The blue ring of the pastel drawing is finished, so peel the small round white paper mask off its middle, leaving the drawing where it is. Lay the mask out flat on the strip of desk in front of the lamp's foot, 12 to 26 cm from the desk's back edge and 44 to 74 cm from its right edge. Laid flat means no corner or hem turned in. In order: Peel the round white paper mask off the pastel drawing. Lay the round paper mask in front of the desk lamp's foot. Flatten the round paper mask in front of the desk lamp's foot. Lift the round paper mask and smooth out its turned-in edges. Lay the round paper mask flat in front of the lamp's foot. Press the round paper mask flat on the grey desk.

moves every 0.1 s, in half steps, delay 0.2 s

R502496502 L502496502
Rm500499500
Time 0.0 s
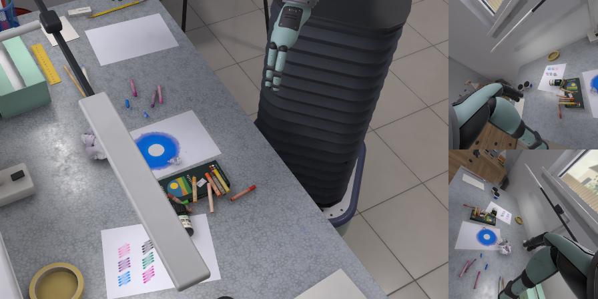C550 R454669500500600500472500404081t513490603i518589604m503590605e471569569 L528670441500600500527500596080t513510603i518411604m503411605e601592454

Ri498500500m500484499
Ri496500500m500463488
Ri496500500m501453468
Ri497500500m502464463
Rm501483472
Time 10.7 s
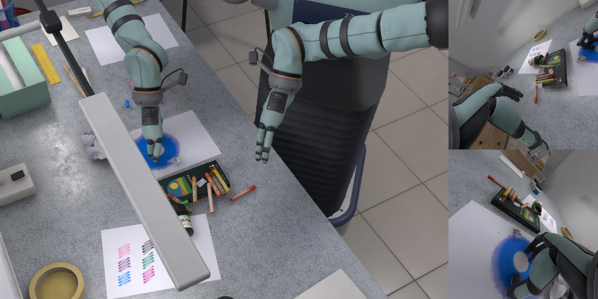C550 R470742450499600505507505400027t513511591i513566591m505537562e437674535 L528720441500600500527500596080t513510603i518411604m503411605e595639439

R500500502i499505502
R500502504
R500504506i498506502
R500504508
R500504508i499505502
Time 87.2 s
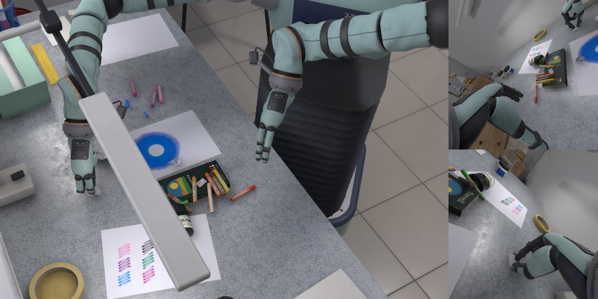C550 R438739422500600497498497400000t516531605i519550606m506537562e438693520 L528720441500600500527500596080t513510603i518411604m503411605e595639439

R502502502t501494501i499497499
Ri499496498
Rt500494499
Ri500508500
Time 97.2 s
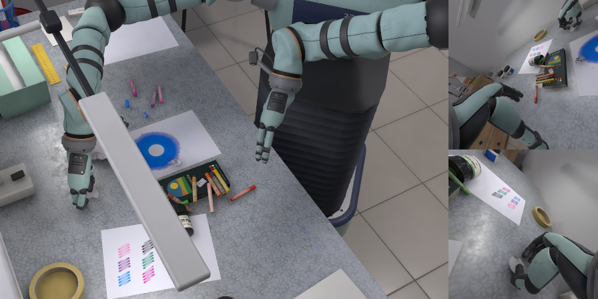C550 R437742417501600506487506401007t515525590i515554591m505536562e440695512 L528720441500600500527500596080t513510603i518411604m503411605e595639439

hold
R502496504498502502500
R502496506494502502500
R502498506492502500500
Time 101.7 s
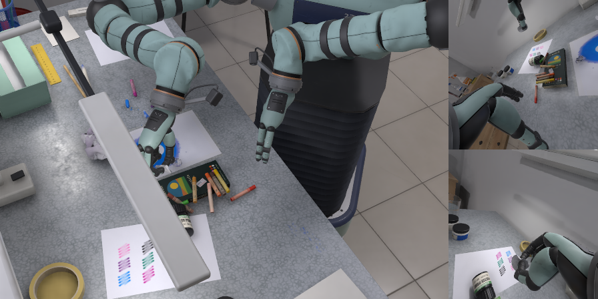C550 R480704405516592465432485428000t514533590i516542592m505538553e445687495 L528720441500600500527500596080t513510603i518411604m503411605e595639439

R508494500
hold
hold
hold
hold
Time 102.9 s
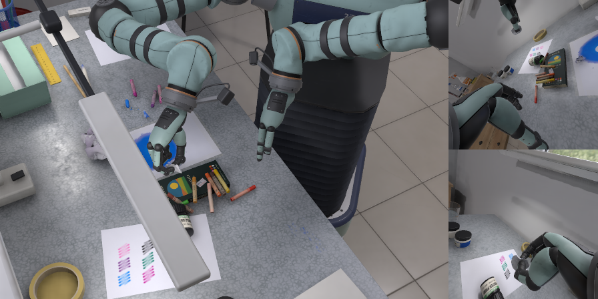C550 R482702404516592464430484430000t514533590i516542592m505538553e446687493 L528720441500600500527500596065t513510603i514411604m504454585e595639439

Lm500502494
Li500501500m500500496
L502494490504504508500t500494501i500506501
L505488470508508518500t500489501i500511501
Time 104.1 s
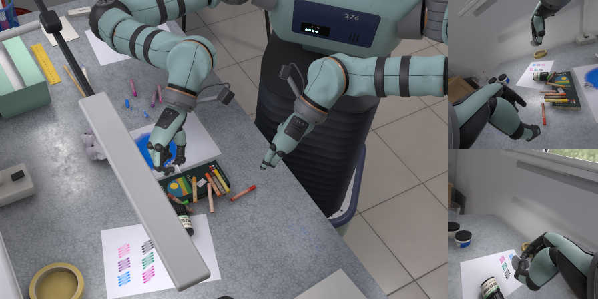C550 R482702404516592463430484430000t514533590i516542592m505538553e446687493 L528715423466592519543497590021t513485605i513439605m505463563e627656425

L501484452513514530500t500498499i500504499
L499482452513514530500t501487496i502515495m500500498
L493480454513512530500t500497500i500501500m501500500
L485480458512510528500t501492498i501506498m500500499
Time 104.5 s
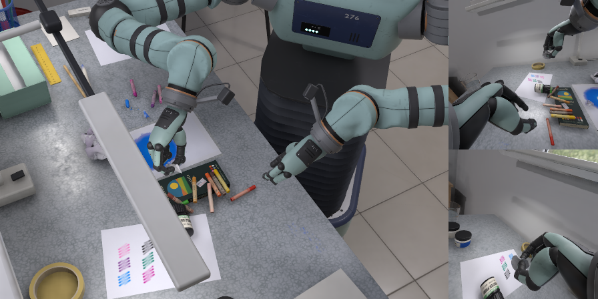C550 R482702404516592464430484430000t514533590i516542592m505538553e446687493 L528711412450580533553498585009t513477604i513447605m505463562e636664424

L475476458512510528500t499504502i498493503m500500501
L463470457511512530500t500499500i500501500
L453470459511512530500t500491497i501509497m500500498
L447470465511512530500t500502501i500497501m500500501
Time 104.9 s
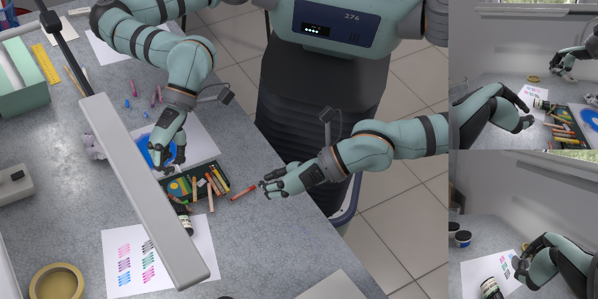C550 R482702405516592464430484430000t514533590i516542592m505538552e446687493 L523706402438564545560502580002t513472604i514451605m505463562e634676422

L444468471511512530500m500500501
L442470473513512530500
L438474481513512530500i499497500
L432480493512510528500
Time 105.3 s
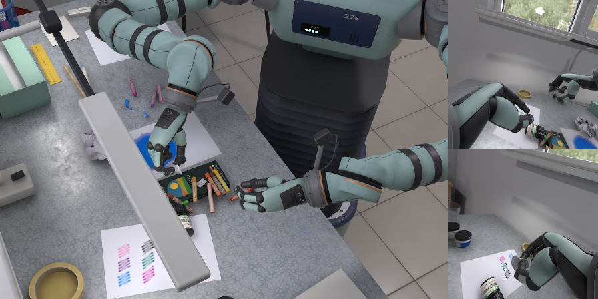C550 R482702404516592464430484430000t514533590i516542592m505538552e446687493 L510699394431544557566508574003t513472604i514449606m505463563e618692422

L432490513508508520500
L433500533504504512500i500499500
L447502537502502508500
L467502531
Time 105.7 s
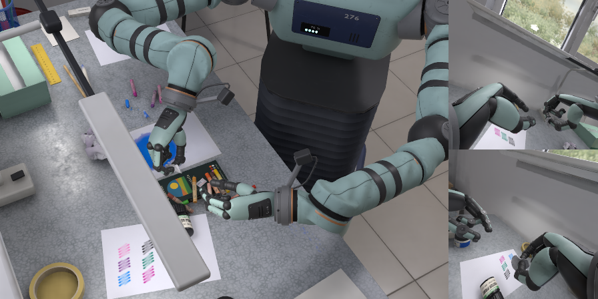C550 R482702404516592464430484430000t514533590i516542592m505538552e446687493 L496696393429526565570514570006t513474605i513448605m505463563e599697428

L484500520500500502500
hold
hold
L504496504
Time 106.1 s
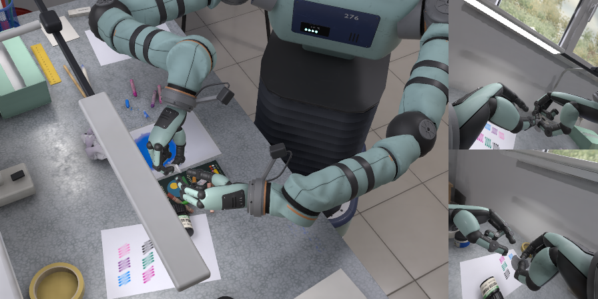C550 R482702405516592464430484430000t513533590i516542592m505538552e446687493 L488697398429523566570516570006t513474605i513448605m505463563e594699430

hold
hold
L506494506
L508492508
hold
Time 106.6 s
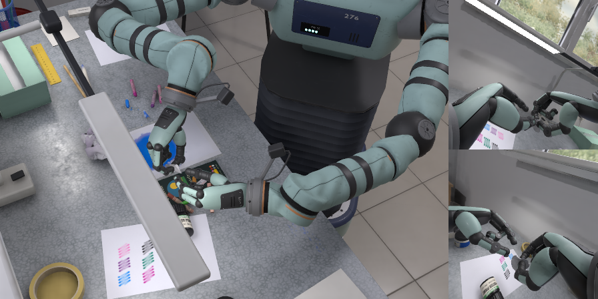C550 R482702405516592464430484430000t513533590i516542592m505538552e446687493 L489697399429524566570516570006t513474605i513448605m505463563e595699429

hold
hold
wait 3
L496498506
L490502510
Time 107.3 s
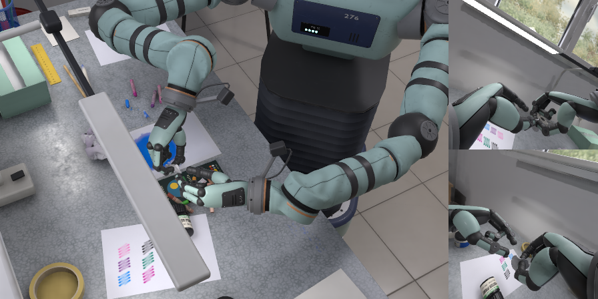C550 R482702404516592464430484430000t513533590i516542592m505538552e446687493 L489697399429524566570516570006t513474605i513448605m505463563e596699429

L490504512
L492504512
L494502510
L496500508
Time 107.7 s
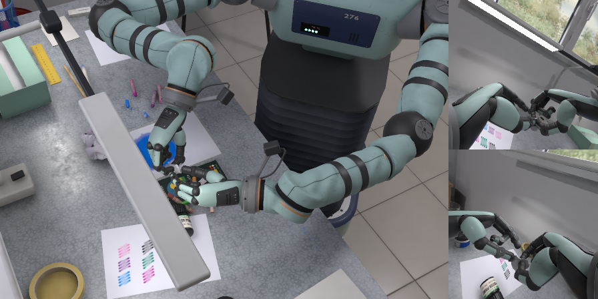C550 R482702405516592464430484430000t513533590i516542592m505538552e446687493 L486698401429524566570516570006t513474605i513448605m505463563e593699430

L500500506
L502502502
L502504500
L504504500
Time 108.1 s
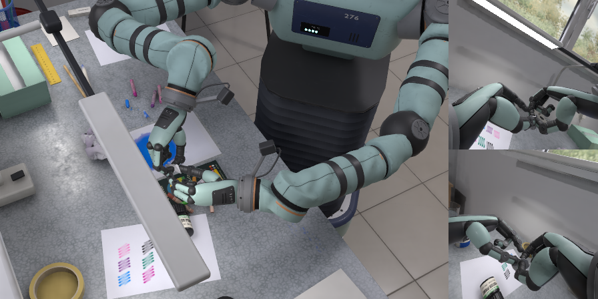C550 R482702405516592464430484430000t513533590i516542592m505538552e446687493 L485699401429524566570516570006t513474605i513448605m505463563e592700431

L504504500
L504504500
L502504502
L502502504
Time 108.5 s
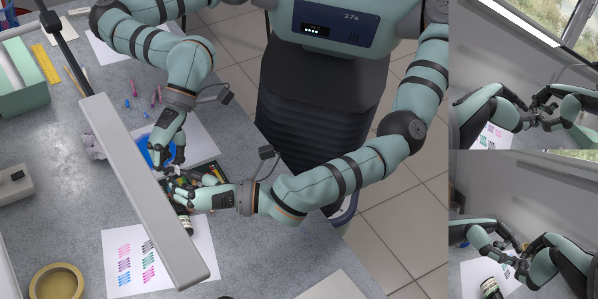C550 R482702404516592464430484430000t513533590i516542592m505538552e446687493 L485701400429523566570516570006t513474605i513448605m505463563e591700432

hold
L504498504
hold
hold
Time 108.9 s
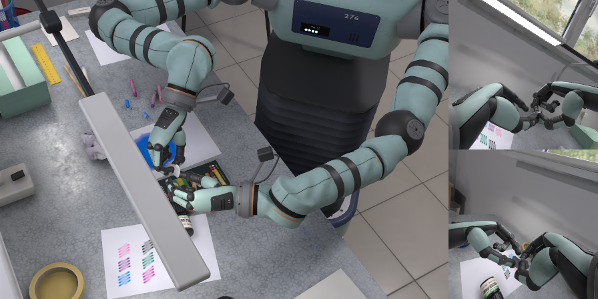C550 R482702404516592464430484430000t513533590i516542592m505538552e446687493 L484702400429524566570516570006t513474605i513448605m505463563e591701432

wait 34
L502496506
L500498506
L498498508
L498498508
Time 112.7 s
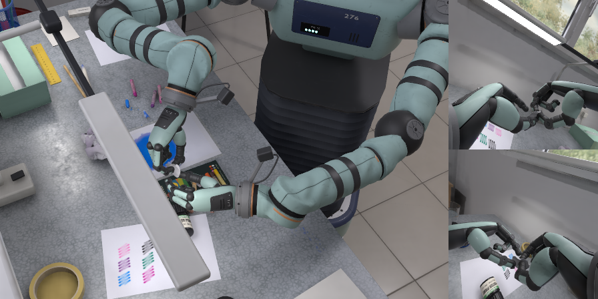C550 R482702404516592464430484430000t513533590i516542592m505538552e446687493 L484703401429524566570516570006t513474605i513448605m505463563e590701432

hold
hold
L504496504
hold
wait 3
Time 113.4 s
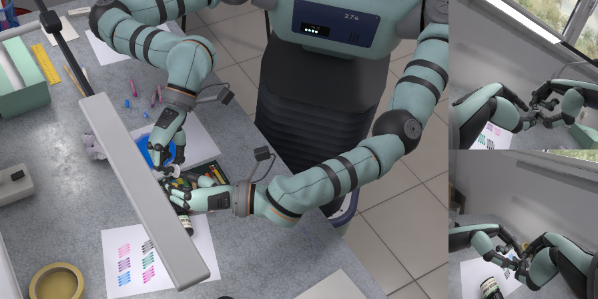C550 R482702404516592464430484430000t513533590i516542592m505538552e446687493 L483703401429524566570516570006t513474605i513448605m505463563e589701433

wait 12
L506496506t500498500
L508496508t499494499i500504500
L510496508
L508496508t499494500i500504500
L508496506t500496500i500505500
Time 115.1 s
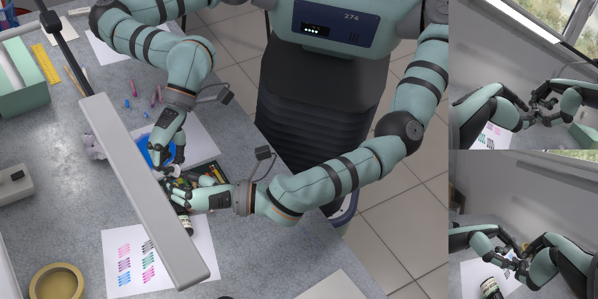C550 R482702404516592464430484430000t513533590i516542592m505538552e446687493 L484703402429524566570516570001t512470604i513450605m505463563e591702432

L508496506t500496500
Lt501495500i501505500
Lt500496500i501505499
Lt500495500i501506499
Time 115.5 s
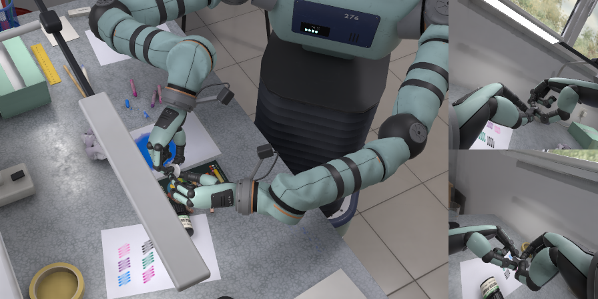C550 R482702404516592464430484430000t513533590i516542592m505538552e446687493 L485703403429524566570516570000t512466605i514454606m505463563e593703432

Lt500493499i501506498
hold
Lt501491497i501509497m500500499
Lt503478491i504523490m500500497
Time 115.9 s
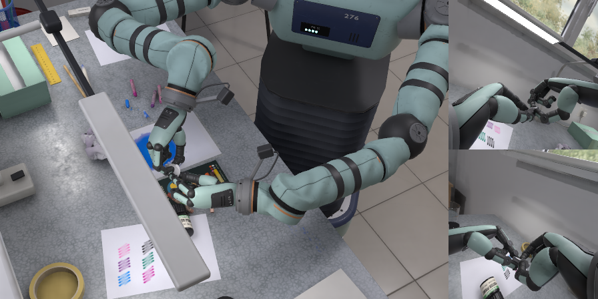C550 R482702405516592464430484430000t513533590i516542591m505538552e446687493 L485703403429524566570516570000t512464606i514454606m505463563e593703432

Lt505467483i507533481
Lt505464480i508535478m500500497
Lm500500497
hold
Lm500500497
hold
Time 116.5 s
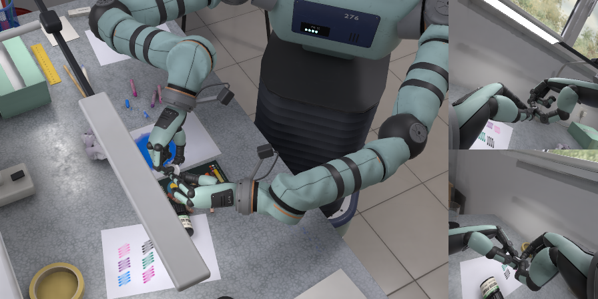C550 R482702404516592464430484430000t513533590i516542591m505538552e446687493 L485703403429524566570516570000t513464605i514455606m505463558e593703432

Lm500500497
hold
Lm500500498
Lm500499498
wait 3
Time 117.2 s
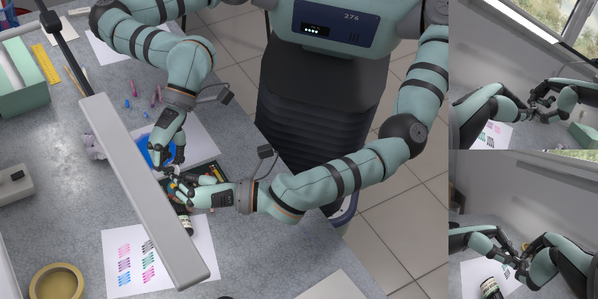C550 R482702404516592464430484430000t512533591i516542591m505538552e446687493 L485703403429524566570516570000t513464605i514455606m505462553e593703432

hold
hold
hold
hold
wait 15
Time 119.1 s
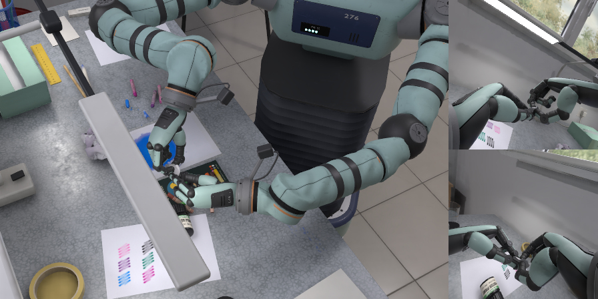C550 R482702404516592464430484430000t512533591i516542591m505538553e446687493 L485703403429524566570516570000t513464605i514455606m505462553e593703432

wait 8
Rt504512492i502490492m500500502
Rt503501498i500502498m500499504
Rt502493500i498510500m500498507
Rt502492500i498512500m500499507
Rt501492501i498510501
Rt500496501i499504501m500501503 Li508535478
Rt500499500
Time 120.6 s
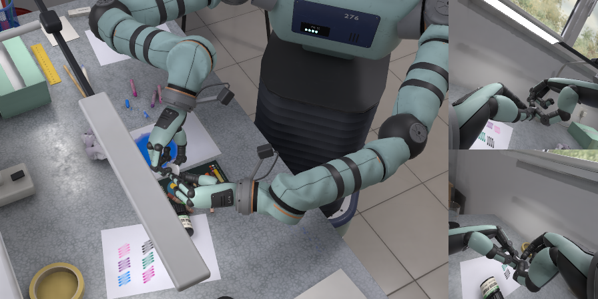C550 R482702404516592464430484430004t514527590i515552591m505536560e446687493 L485703403429524566570516570000t512464605i514455606m505462553e593703432

Ri500499500
R504496504m500500501
R504494504
R502490506
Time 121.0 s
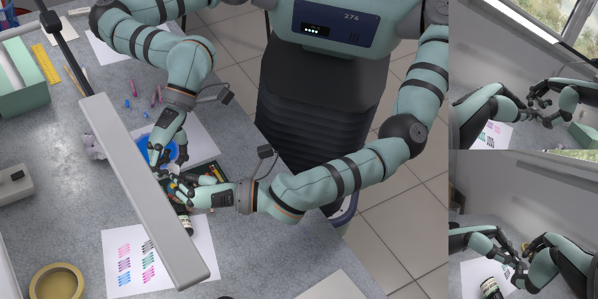C550 R482702405516592464430484430008t514525590i515554592m505537562e446687493 L485703403429524566570516570000t512464605i514455606m505462553e593703432

R502488506
R502486506 L504496504
R502486506 Lt505464480
R502488506
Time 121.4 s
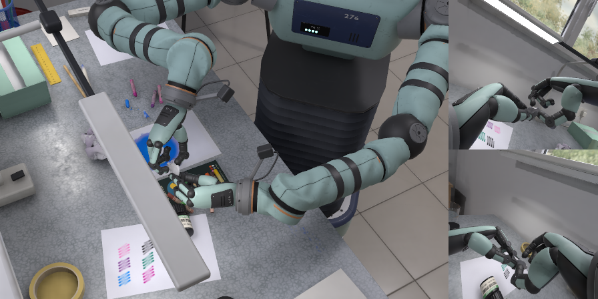C550 R482701405516592464430484430007t514525590i515554592m505536562e446686494 L485703403429524566570516570000t513464605i514455606m505462553e593703432

hold
R502494502
hold
hold
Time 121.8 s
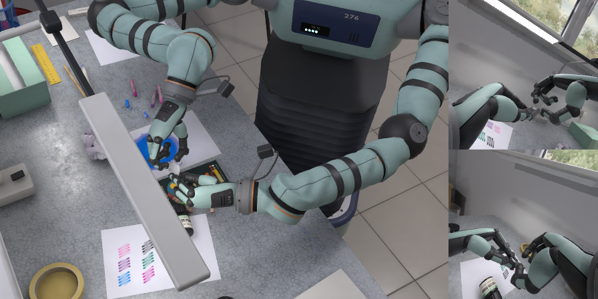C550 R482700406516592464430484430007t514525590i515554592m505536562e445685494 L485703403429524566570516570000t513464605i514455606m505462553e593703432

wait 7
R504500500
R506502500
R506504500
R506504500
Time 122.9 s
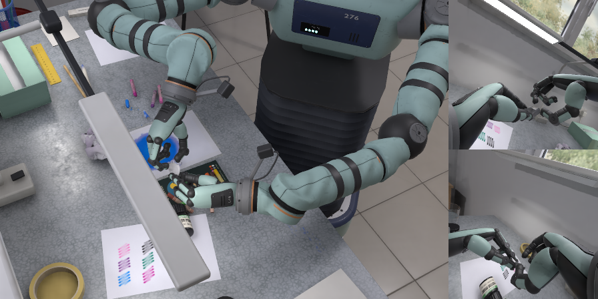C550 R482700406516592464430484430007t514525590i515554592m505536562e446685494 L485703403429524566570516570000t512464605i514454606m505462553e593703432

hold
hold
R504496502
hold
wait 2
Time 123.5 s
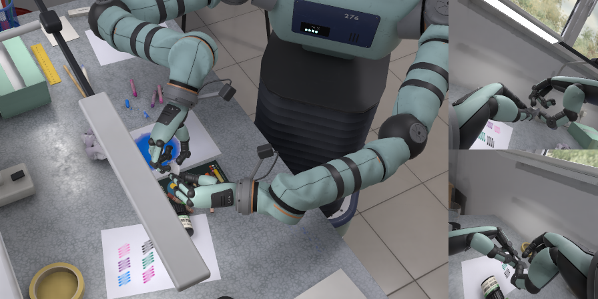C550 R483701406516592464430484430007t514525590i515554592m505536562e446686493 L485703403429524566570516570000t512464605i514454606m505462553e593703432

R502498500t500504500i500495500
R502500500
Ri500495500
Rt500502500i501495500
Rt500502500i501495500
Rt500502500i501495500
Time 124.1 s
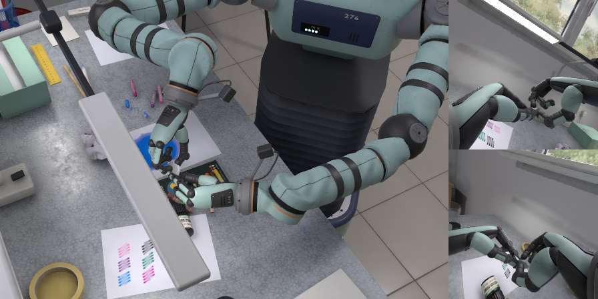C550 R483702405516592464430484430001t514529590i515549592m505536562e446686493 L485703403429524566570516570000t513464605i514454606m505462553e593703432

Rt500503500i500496499
Rt500504500
Rt500504500i500496499
Rt500504500i501496499
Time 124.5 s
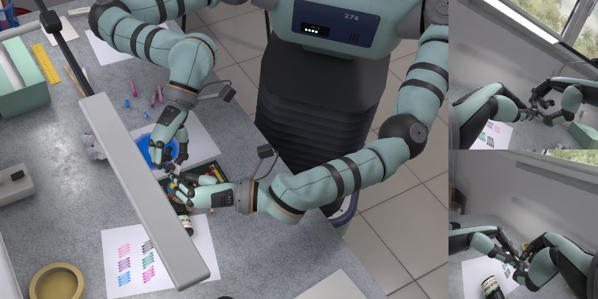C550 R483702405516592464430484430000t515531590i516543592m505536562e446686493 L485703403429524566570516570000t513464605i514454606m505462553e593703432

Rt500505500
Rt501505497i501496497
Rt502512493i502489492m500500498
Rt503518487i504483486m500500497
Rt503519486i504482485
Rm500500497
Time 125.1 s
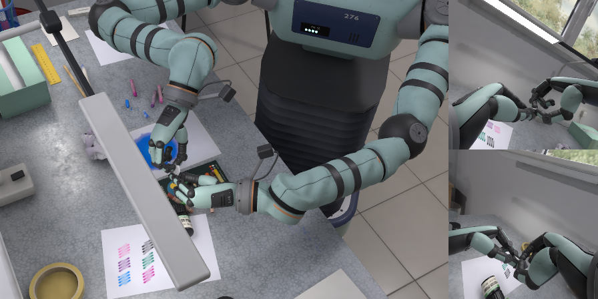C550 R483702405516592464430484430000t514533591i516543592m505537560e446686493 L485703403429524566570516570000t512464605i514454606m505462553e593703432

Rm500500497
Rt503519487
Rm500500497
hold
Rm500500497
R500494500
Rm500500498
R500492500m500501498
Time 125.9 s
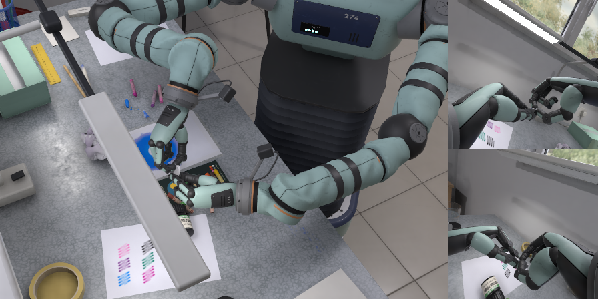C550 R483702405516592464430484430000t514533591i516543592m506537554e446686493 L485703403429524566570516570000t512464605i514454606m505462553e593703432

R500492500
R500492502
R502492502
hold
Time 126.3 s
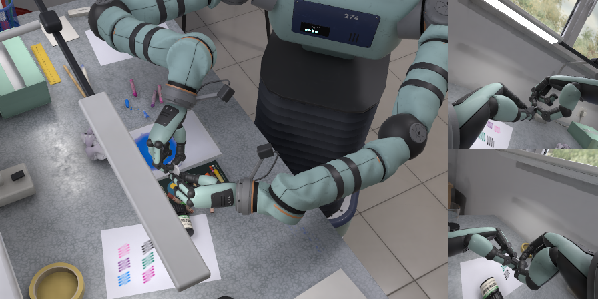C550 R482701405516592464430484430000t514534591i516543592m506538552e446686493 L484703403429523566570516570000t513464605i514454606m505462553e593703432

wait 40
R502492504
hold
R502492504
R502490504
hold
R500492502
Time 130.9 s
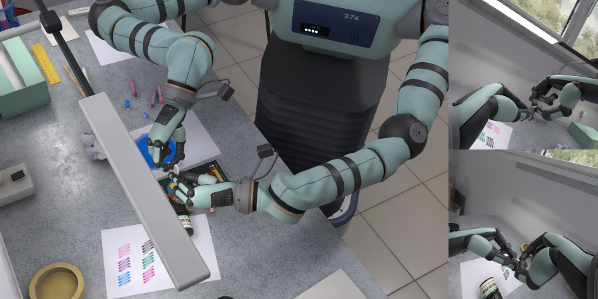C550 R482700405516592464430484430000t514534591i516543592m506538552e446686493 L484703403429523566570516570000t513464605i514455606m505462553e593703432

hold
hold
hold
hold
